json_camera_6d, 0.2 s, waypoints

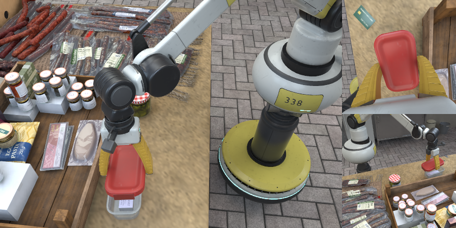R -116 153 771, 1 80 60, -100 3 -2, 94. Camera 769, 0 -68 -73
{"arm": {"position": [-0.116, 0.153, 0.771], "rotation": [0.033, 0.603, -0.797, -0.999, 0.032, -0.017], "gripper": 0.094}}

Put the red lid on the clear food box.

{"arm": {"position": [-0.123, 0.167, 0.768], "rotation": [0.033, 0.595, -0.803, -0.999, 0.025, -0.022], "gripper": 0.090}}
